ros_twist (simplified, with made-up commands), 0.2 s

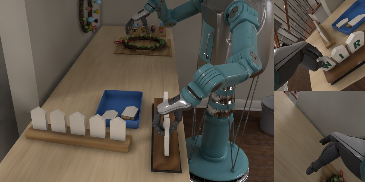R 479 -197 203, 0 0 -100, 100 0 0, 96, tips 15 -12 123, 21 106 124, 4 106 125. L 447 684 124, 0 0 -100, -99 13 0, 8, tips 16 -37 123, 24 -60 125, 6 -60 125. Base. Camera 610 1462 658, -7 -89 -45, -100 7 2

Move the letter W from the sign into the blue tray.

right_twist: {linear: {x: 0.000, y: 0.000, z: 0.000}, angular: {x: 0.00, y: 0.00, z: 0.00}}
right_gripper: {position: 0.096}
right_thumb: {thumb_x: 0.000, thumb_y: 0.000, thumb_z: 0.000}
right_index: {index_x: 0.000, index_y: 0.000, index_z: 0.000}
right_middle: {middle_x: 0.000, middle_y: 0.000, middle_z: 0.000}
left_twist: {linear: {x: 0.000, y: 0.001, z: 0.097}, angular: {x: 0.00, y: 0.00, z: 0.00}}
left_gripper: {position: 0.000}
left_thumb: {thumb_x: -0.003, thumb_y: 0.005, thumb_z: 0.003}
left_index: {index_x: 0.001, index_y: -0.006, index_z: 0.003}
left_middle: {middle_x: 0.003, middle_y: -0.005, middle_z: 0.003}
cmd_vel: {linear: {x: 0.000, y: 0.000}, angular: {z: 0.00}}
